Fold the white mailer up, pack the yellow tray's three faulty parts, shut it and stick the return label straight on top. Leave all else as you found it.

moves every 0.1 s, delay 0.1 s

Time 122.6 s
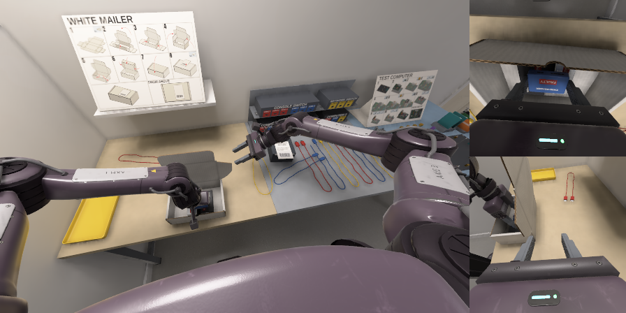C552 R499635356419557489486500599055e599567305 L460666316496596528401500486077e399563281

hold
L499499498500499500510
L500499498500499500507
L500499499500500500500
hold
L499493498
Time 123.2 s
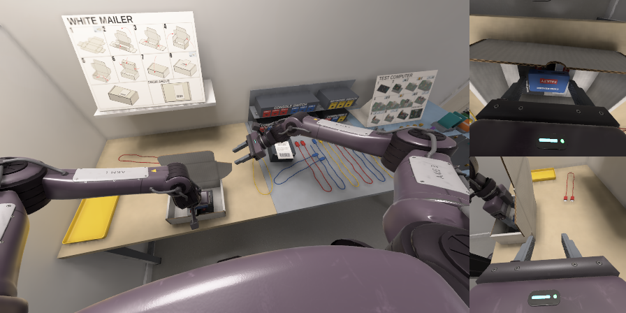C552 R499635356419557489486500599055e599567305 L460666316496596528401500485084e399564281

L500481497
L499470495
L497462494
L487464492
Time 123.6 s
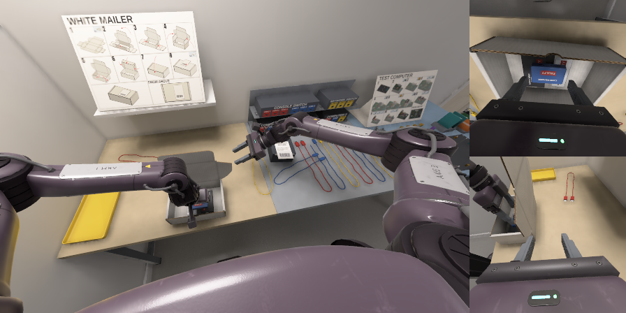C552 R499635356419557489486500599055e599567304 L460657315496596528401500485084e397560280

L471472490
L456482488e464484465
L447489486
L446490489499495495500
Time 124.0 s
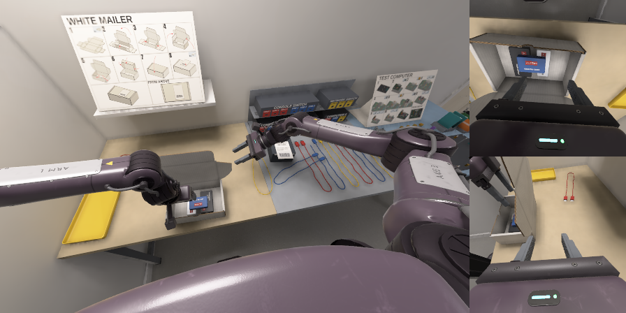C552 R499635356419557489486500599055e599567304 L446646311496596528401500485084e386552270

L450485493498486488500
L457479498497479482500
L464477501495474478500
L467476504493471476500
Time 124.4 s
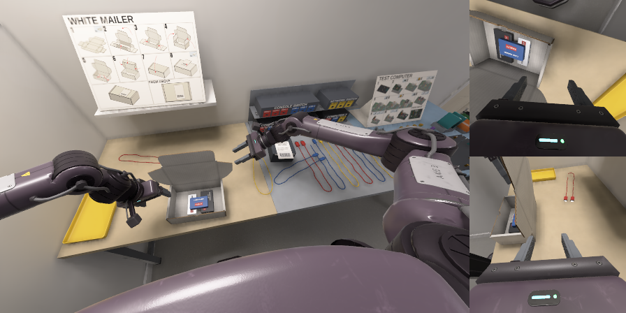C552 R499635356419557489486500599055e600567305 L425638309510596525410519462084e372550242

L468475505491471476500
L469475504488472477500
L469476503486473477500
L473477506484474477500
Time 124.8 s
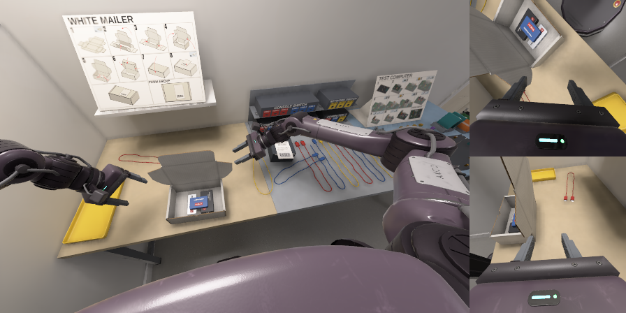C552 R499635356419557489486500599055e600567305 L411628311535592520446537424084e369550226

L480478510482474478500
L492481518481475479500e504494528
L505485527479477480500
L512489530480481482500
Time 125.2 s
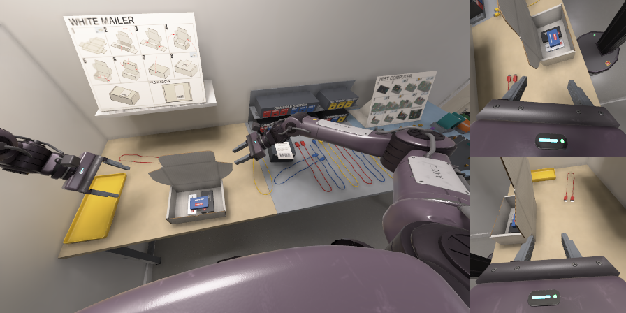C552 R499636356419557489486500599055e600568305 L404620318558580515492523403084e370550231

L513492525483485485500
L509493516488490490500
L504496505495495496500
hold
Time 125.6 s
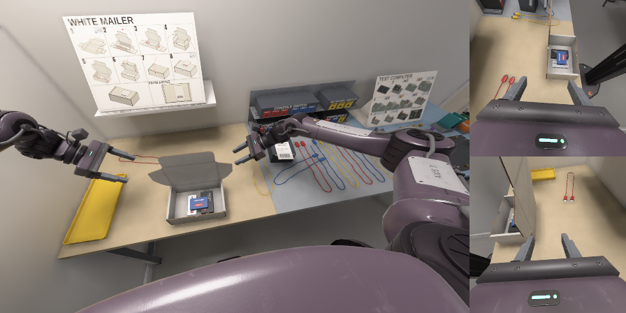C552 R499636356419557489486500599055e600567304 L408617327570570510514500401084e373550245

hold
hold
hold
hold
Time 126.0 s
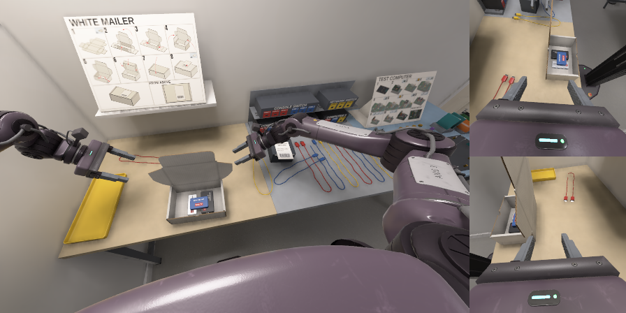C552 R499636356419557489486500599055e600567305 L408616328570570511515500401084e373551246

L502500499
L502500499
hold
hold
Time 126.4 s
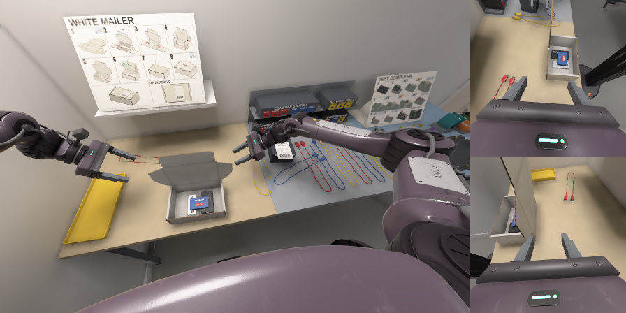C552 R499636356419557489486500599055e600567305 L408617328570570511515500401084e373551246

hold
L516506501500500500496
L531513502
L538516503
L539516504
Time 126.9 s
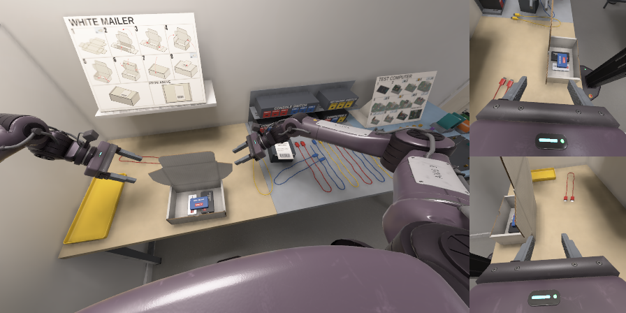C552 R499636356419557489486500599055e600567305 L415620328570570510515500401084e373553246

L540516504
R499499499 L538515504501500500496e504508512
R490499497 L534514504e505506513
R482499495500499500500 L528511503500500500496
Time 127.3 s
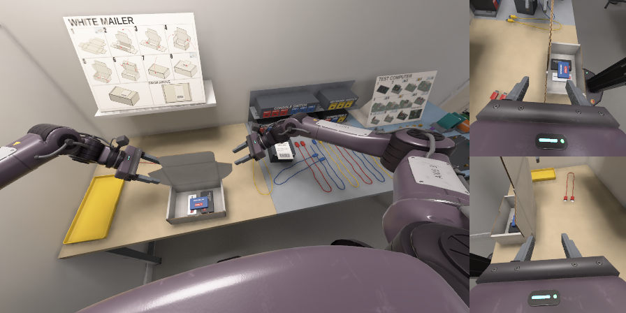C552 R499636356419557489486500599055e599567305 L431627331570570510515500401076e374557249

R486499496 L516507500
L505502500501500500496
hold
L500499498500500500496
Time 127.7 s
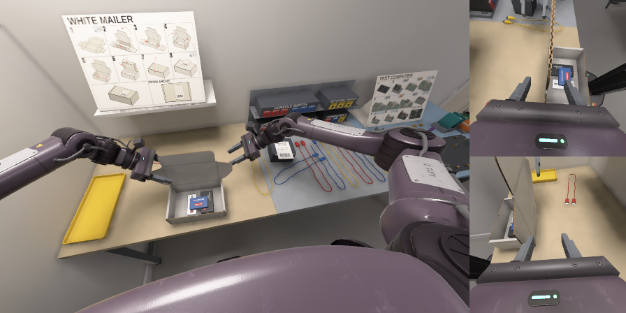C552 R493635355419557488485500599055e597568306 L439630332570570511515500401068e376558251

L500499498
L500499499500500500496
L499499499
L499498498500500500496
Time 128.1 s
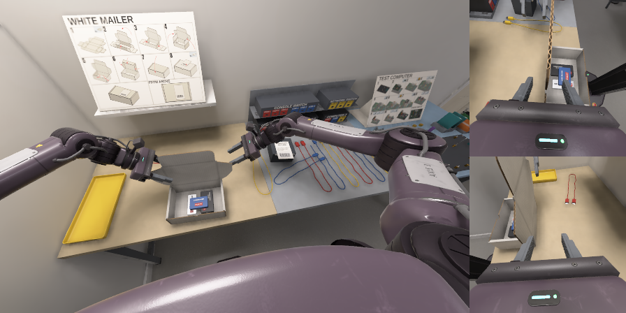C552 R494635355419557488485500599055e597568306 L439630332570570510515500401060e375558252

hold
L500499498500500500496
hold
R501499499 L501499499500500500496
